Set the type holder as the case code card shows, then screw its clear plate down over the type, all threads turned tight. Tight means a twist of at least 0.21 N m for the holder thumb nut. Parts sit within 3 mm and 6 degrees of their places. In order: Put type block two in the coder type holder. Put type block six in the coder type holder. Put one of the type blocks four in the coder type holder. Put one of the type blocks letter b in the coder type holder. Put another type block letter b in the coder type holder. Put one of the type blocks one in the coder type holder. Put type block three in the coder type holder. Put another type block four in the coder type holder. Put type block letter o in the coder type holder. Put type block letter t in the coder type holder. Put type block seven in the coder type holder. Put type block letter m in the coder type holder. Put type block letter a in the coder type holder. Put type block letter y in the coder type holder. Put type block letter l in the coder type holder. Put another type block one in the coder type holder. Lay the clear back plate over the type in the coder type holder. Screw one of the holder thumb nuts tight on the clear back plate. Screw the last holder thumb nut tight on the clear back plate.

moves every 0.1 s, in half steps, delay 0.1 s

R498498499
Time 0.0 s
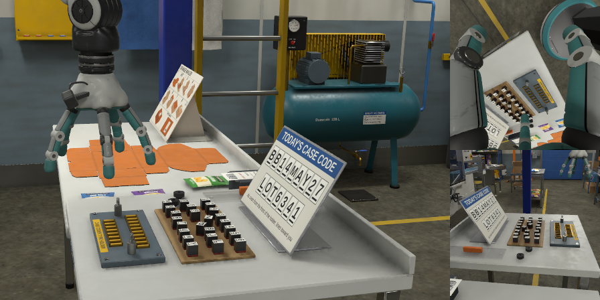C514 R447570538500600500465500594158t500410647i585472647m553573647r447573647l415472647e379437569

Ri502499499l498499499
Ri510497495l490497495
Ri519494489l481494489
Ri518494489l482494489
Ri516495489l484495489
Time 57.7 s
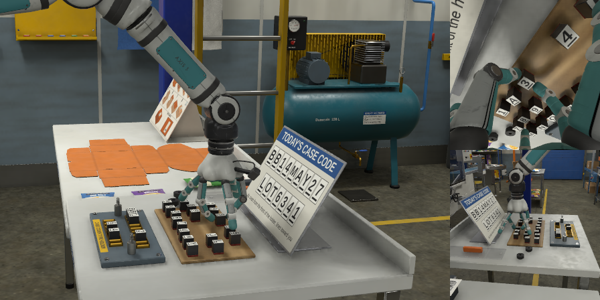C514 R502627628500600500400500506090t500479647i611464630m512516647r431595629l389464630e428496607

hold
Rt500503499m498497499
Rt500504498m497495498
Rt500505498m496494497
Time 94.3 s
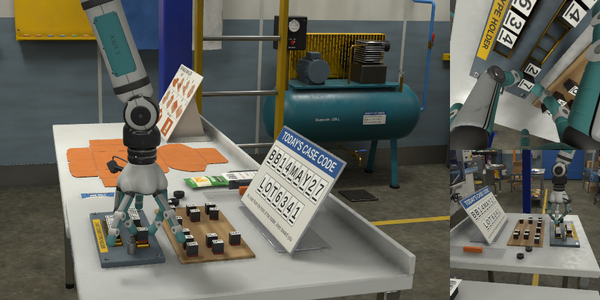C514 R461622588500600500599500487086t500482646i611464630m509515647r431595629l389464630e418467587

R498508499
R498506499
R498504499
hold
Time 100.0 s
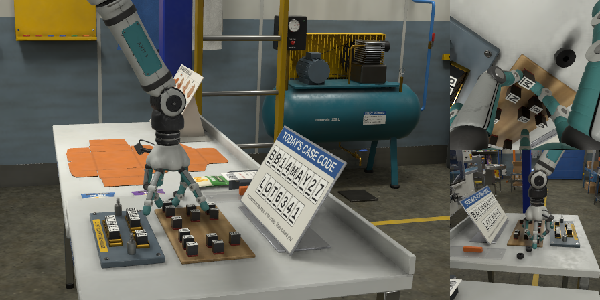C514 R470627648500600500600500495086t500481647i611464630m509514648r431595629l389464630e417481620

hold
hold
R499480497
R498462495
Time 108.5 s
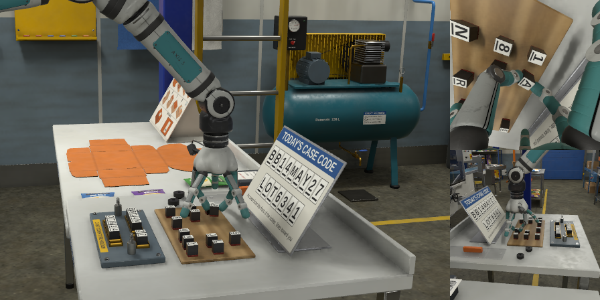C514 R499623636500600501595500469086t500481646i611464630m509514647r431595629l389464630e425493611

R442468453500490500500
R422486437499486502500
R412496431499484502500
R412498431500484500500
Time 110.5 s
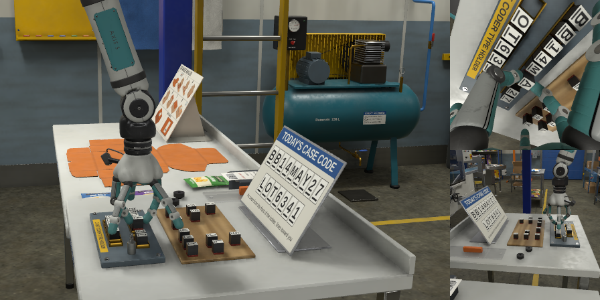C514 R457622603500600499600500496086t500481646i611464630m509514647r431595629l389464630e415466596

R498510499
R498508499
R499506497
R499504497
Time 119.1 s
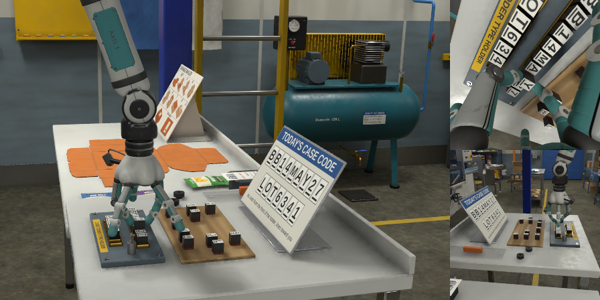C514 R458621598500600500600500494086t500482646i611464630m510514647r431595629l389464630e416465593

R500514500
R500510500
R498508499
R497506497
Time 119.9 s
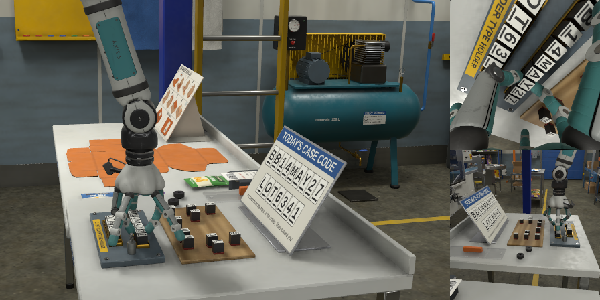C514 R458625598500600500600500494086t500482646i611464630m509514646r431595629l389464630e418469593

hold
Rt500493500m504506500
Rt500489500
Rt500487499m505506500
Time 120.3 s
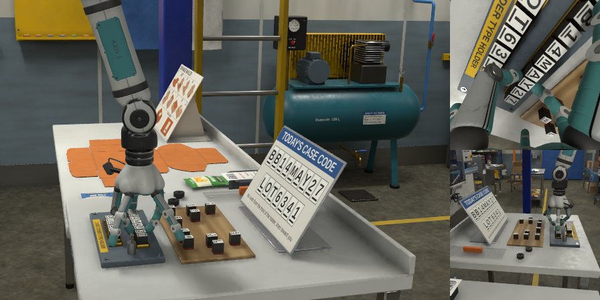C514 R458625598500600500600500494090t500478645i611464630m511516646r431595629l389464630e418469593

Rt500497501m502503501
Rt500503501m500500501
Rt500506501
Rm499498500
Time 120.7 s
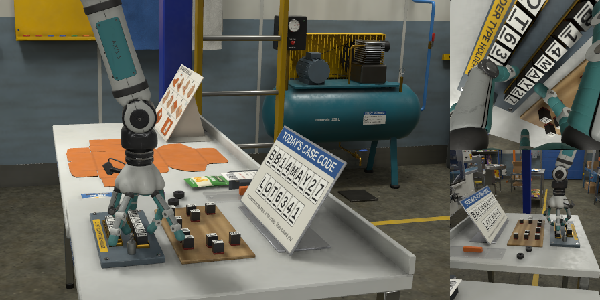C514 R458626598500600500600500494096t500473646i611464630m514520647r431595629l389464630e418469593

hold
hold
R498482499
R503466497
R529464489
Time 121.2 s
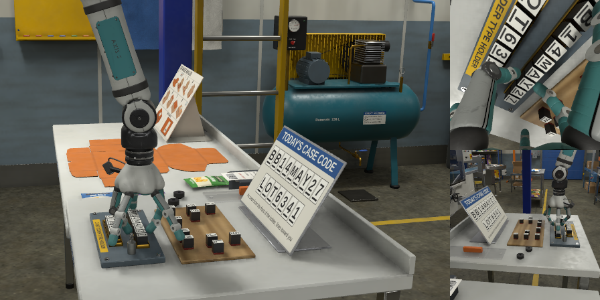C514 R458624598500600500600500494093t500476646i611464630m513518647r431595629l389464630e418468593

R561474477
R589486469
R604494464
R607498461
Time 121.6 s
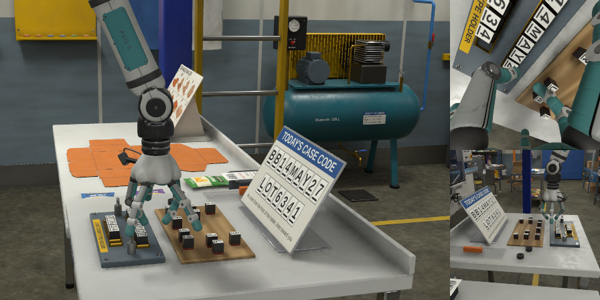C514 R470619594500600500600500494093t500476646i611464630m513518647r431595629l389464630e418468590

R604498462
R594498467
R579500472
R553504480499502497500
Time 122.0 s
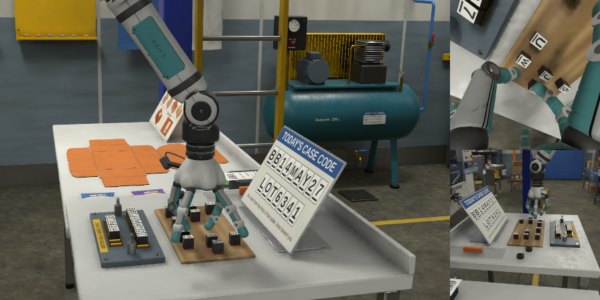C514 R493619587499600500600501494093t500476646i611464630m513518647r431595629l389464630e425480585

R532508488
R512506496
hold
hold
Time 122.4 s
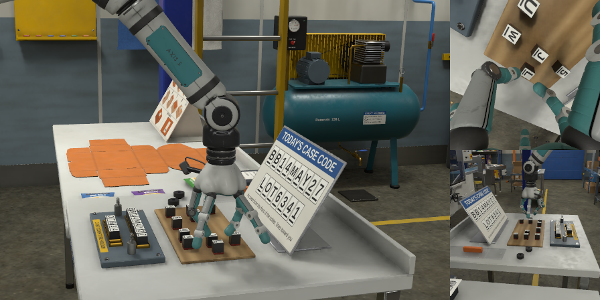C514 R501620584500600500600500493093t500476646i611464630m513518647r431595629l389464630e428486584

hold
R499510502
R501522504
R499524502
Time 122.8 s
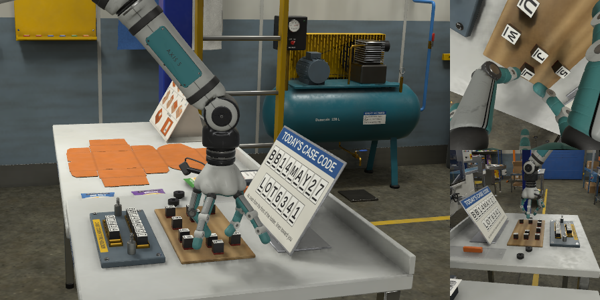C514 R501621584500600499600500493093t500476646i611464630m513518647r431595629l389464630e428487584

R498518499
R498512499
R496508499
R498504499
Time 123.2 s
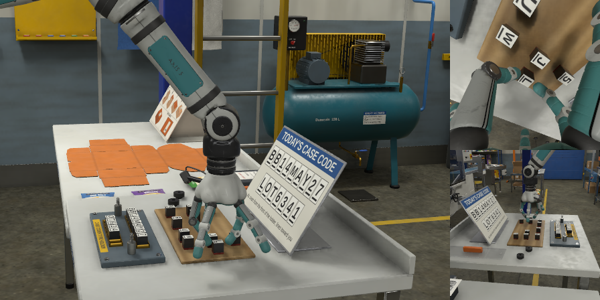C514 R502626584500600499600500493093t500476646i611464630m513518647r431595629l389464630e429490584

R498500499
hold
hold
Rt500506500m497495500
hold
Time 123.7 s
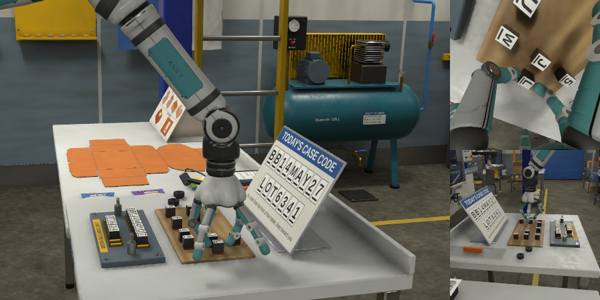C514 R501626584500600499600500493093t500476646i611464630m513518647r431595629l389464630e429491584

hold
Rt500502500
Rt500503500m498497499
Rt500504500m497496498
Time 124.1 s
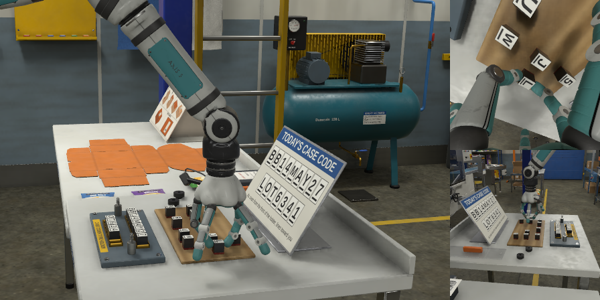C514 R501626584500600499600500493088t500480647i611464630m511515647r431595629l389464630e429491584

Rt500505499m496494497
Rt500506498
Rt500506496m496492496
Rt500505495m496491495
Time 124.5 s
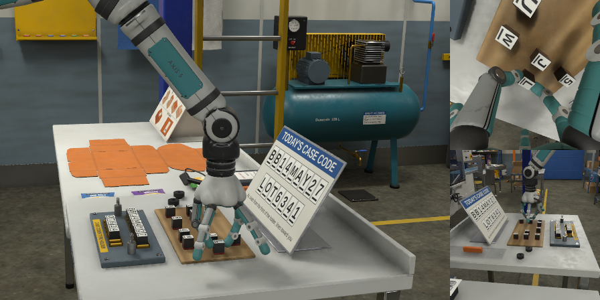C514 R501626584500600499600500493086t500482648i611464630m509515647r431595629l389464630e429491584

hold
hold
R498480499
R495462502
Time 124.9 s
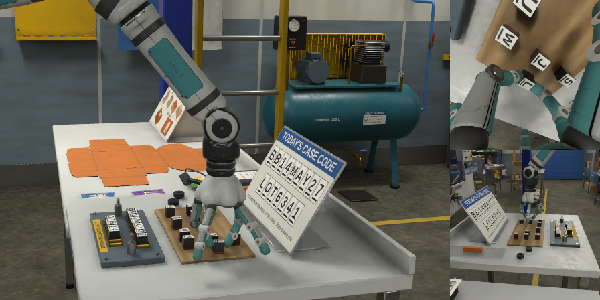C514 R501626584500600499600500493086t500482645i611464630m509514647r431595629l389464630e429491584

R477448511
R454448524
R426464542
R403486555501498503500
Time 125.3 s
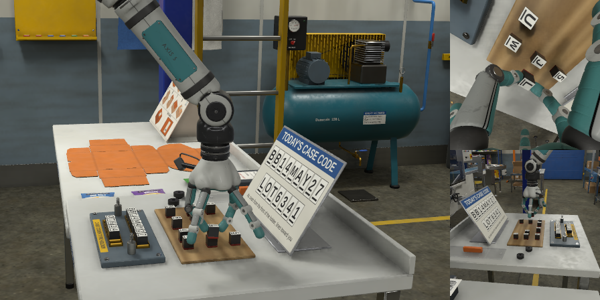C514 R497617587501600499600499493086t500482645i611464630m509514647r431595629l389464630e425481586

R392496562
R392498562500498500500
R390498561500498500500
R390498559
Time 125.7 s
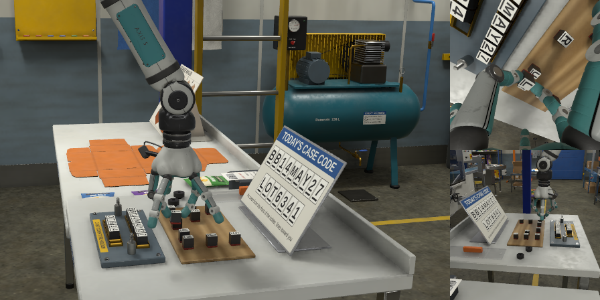C514 R475616600500600500600499494086t500482645i611464630m509514647r431595629l389464630e418468593

R392498560502498501500
R395498559
R403500553501498503500
R419504544
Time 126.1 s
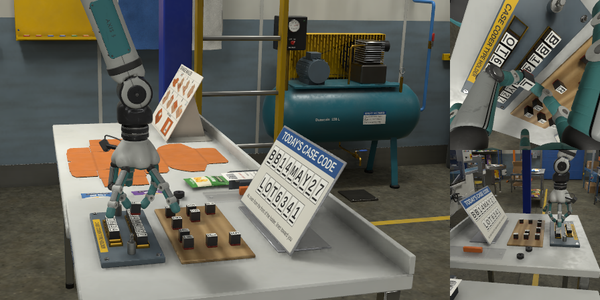C514 R452615613501600500600499496086t500482645i611464630m509514647r431595629l389464630e410460602

R443510529
R467514516
R483510507
R494502500
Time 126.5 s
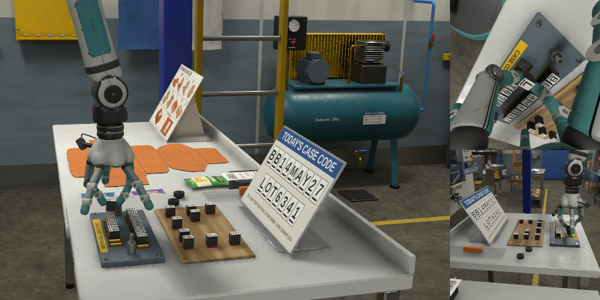C514 R439618621500600500600500496086t500482645i611464630m509514647r431595629l389464630e407459608

R499498497500498500500
hold
hold
hold
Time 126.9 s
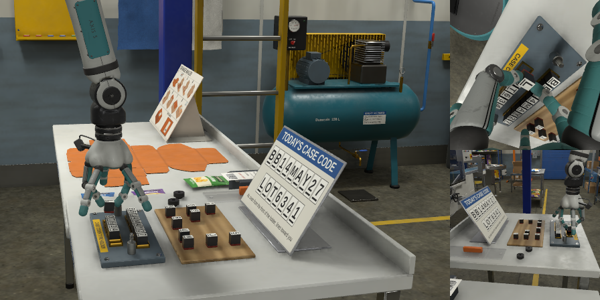C514 R439618621500600500600500497086t500482645i611464630m509514647r431595629l389464630e407459608

hold
hold
R499498496
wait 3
R499510496500498500500
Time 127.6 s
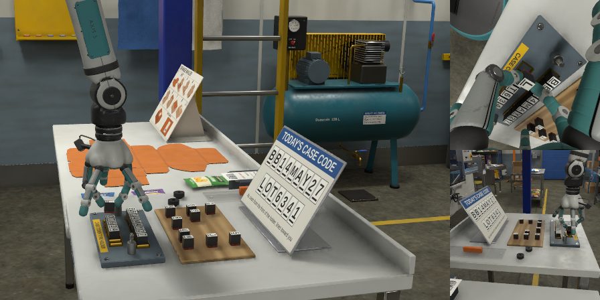C514 R439618621500600500600500497086t500482645i611464630m509514647r431595629l389464630e407459608

R499520496
R499522496500498500500
R499518497
R499514497
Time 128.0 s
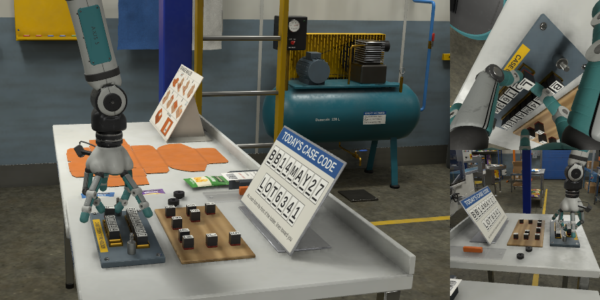C514 R439622620499600500600501498086t500482645i611464630m509514647r431595629l389464630e409462609

R499510497
R499508497
R501506498
R501504498
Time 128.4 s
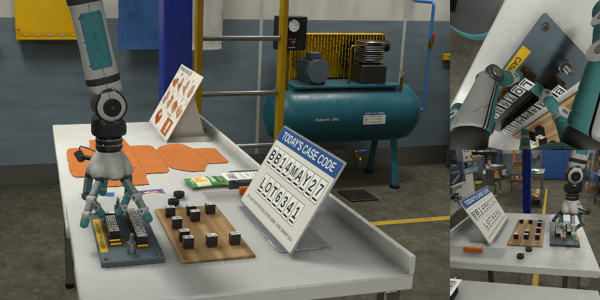C514 R439625620499600500600500498086t500482645i611464630m509514647r431595629l389464630e411464609

R499502497
hold
hold
Rt500493500m504506500
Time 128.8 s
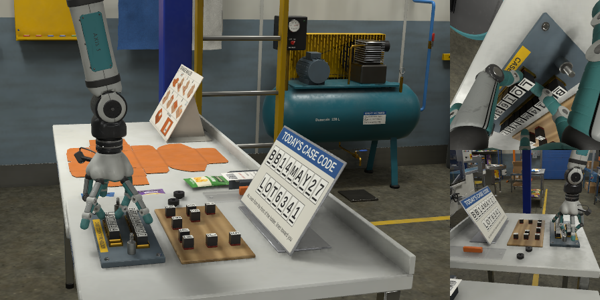C514 R439625620500600500600500498086t500482645i611464630m509514647r431595629l389464630e411465609

Rt500489500
Rt500487499m505506500
Rt500496501
Rt500503501m501500500
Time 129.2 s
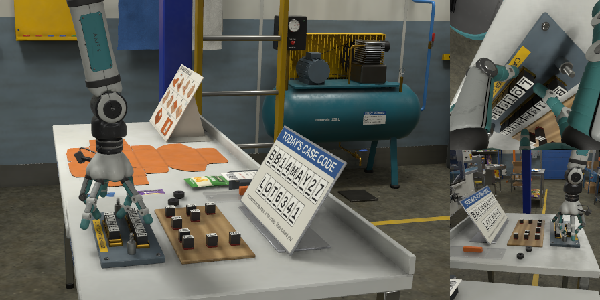C514 R439625620500600500600500498098t500470645i611464630m513519646r431595629l389464630e411465609

Rt500506502
Rt500504501
Rm500499500
hold
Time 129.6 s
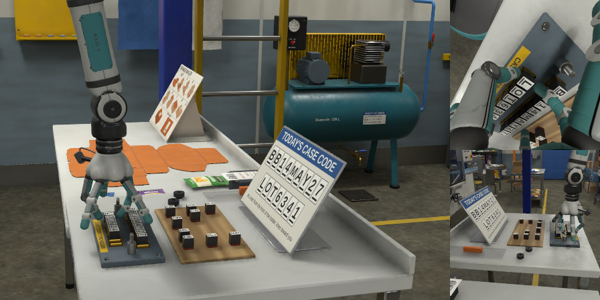C514 R439625620500600500600500498094t500475647i611464630m513519646r431595629l389464630e411465609

hold
R499480497
R504464501
R535466514
R569478528
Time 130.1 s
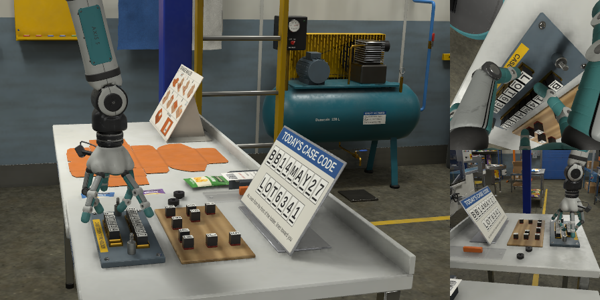C514 R440621621500600500600500498094t500475647i611464630m513518646r431595629l389464630e409462609

R594488539
R607494546503502499500
R613498548
R613498548
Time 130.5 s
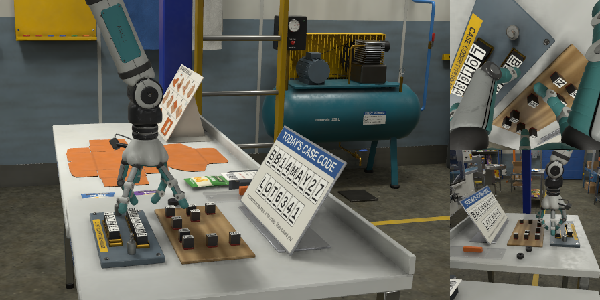C514 R461619630500600500600500498094t500475647i611464630m513518646r431595629l389464630e412467610

R613498548
R611498547
R599498543501502498500
R583498535
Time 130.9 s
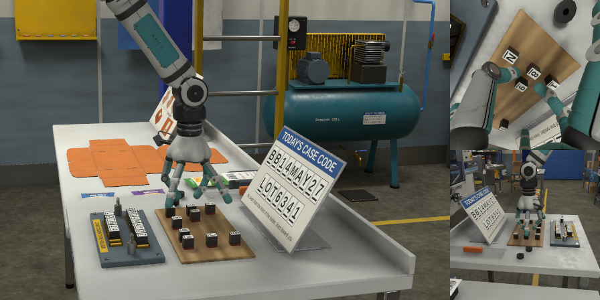C514 R486619640499600500600501497094t500475647i611464630m513518646r431595629l389464630e419480613

R557504524
R534508512
R515506505
hold
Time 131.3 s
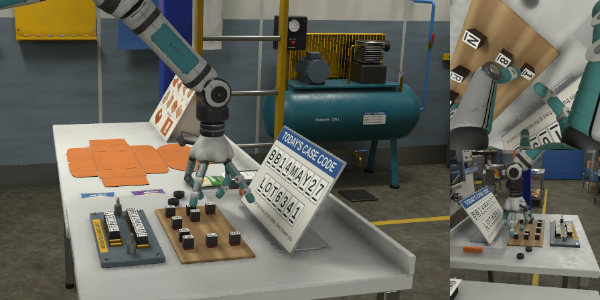C514 R497620645500600500600500497094t500475647i611464630m513518646r431595629l389464630e424492615

hold
hold
R497510497
R496522499
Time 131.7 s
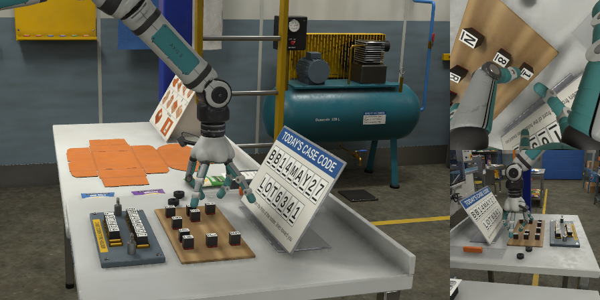C514 R497621645500600501600500497094t500475647i611464630m513518646r431595629l389464630e424492615

R496524499
R498518499
R499512497
R499508497
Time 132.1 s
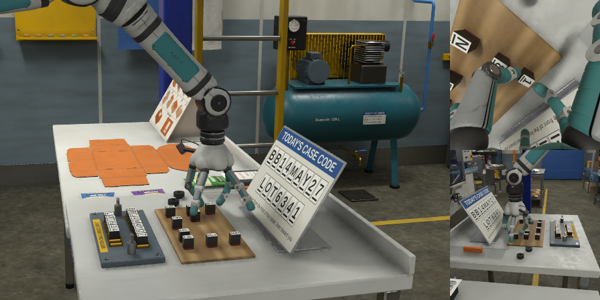C514 R497626646500600500600500497094t500475647i611464630m513518646r431595629l389464630e424496616

R499502497
hold
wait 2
Rt500506500m496495501
hold
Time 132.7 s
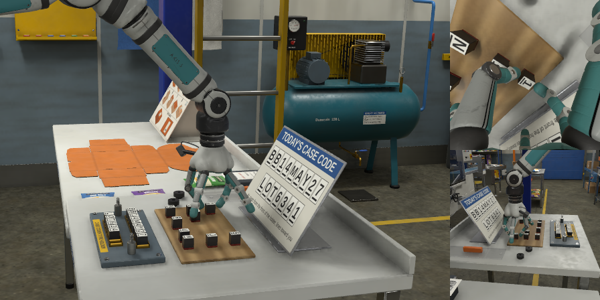C514 R497627645500600501600500497094t500475647i611464630m513518646r431595629l389464630e425497616

Rm497495500
hold
Rt500503499m498497498
Rt500504499m497496498
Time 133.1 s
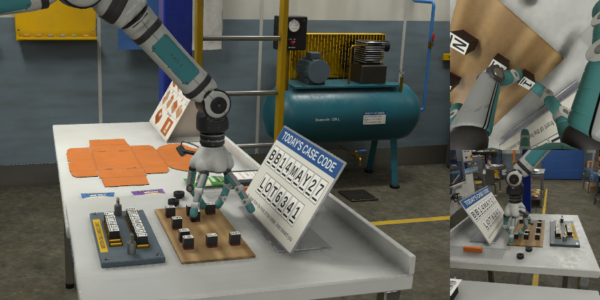C514 R497626645500600501600500497088t500480647i611464630m511515648r431595629l389464630e425497616

R499498497500502500500t500505498m496495497
Rt500505498m496493497
R499498497500500500500t500505497m497492496
Rm498491495
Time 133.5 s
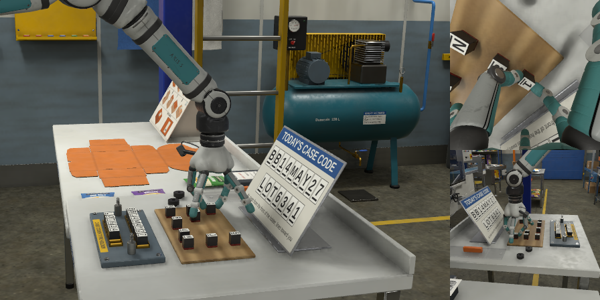C514 R497627645500600500600500496086t500482647i611464630m509515647r431595629l389464630e425497616

hold
hold
R498482499
R497464497
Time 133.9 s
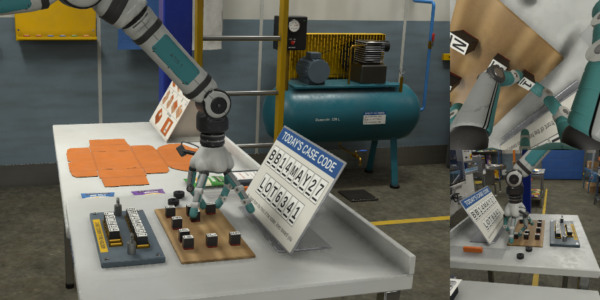C514 R497627645500600500600500496086t500481646i611464630m510514646r431595629l389464630e425497616

R488448485
R474446470
R453462448
R433484426
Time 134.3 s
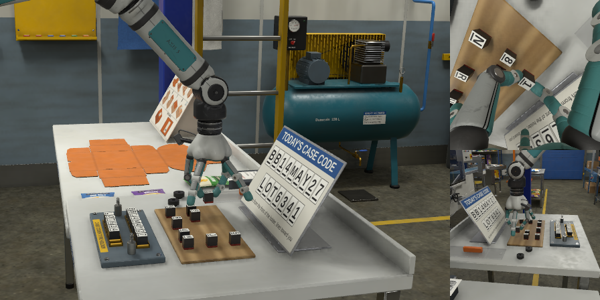C514 R494617643501600500600499496086t500481646i611464630m510514646r431595629l389464630e422487614

R426496415
R426498415500498500500
R425498417
R425498417
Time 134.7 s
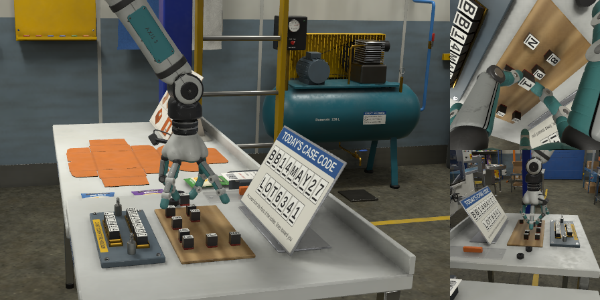C514 R479616626501600501600499497086t500481646i611464630m510514646r431595629l389464630e418473607

R425498417
R426498415
R425498417497498501500
R424498419
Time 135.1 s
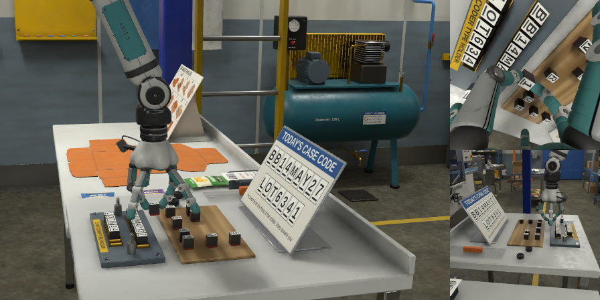C514 R463615609501600501600499497086t500481646i611464630m510514646r431595629l389464630e414464598

R433500426
R443504438
R462510457
R477514475
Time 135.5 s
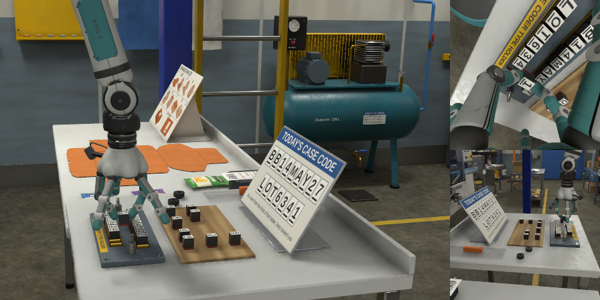C514 R449616593501600500600499498086t500481646i611464630m510514646r431595629l389464630e411459590

R489510488
R495502496
hold
hold
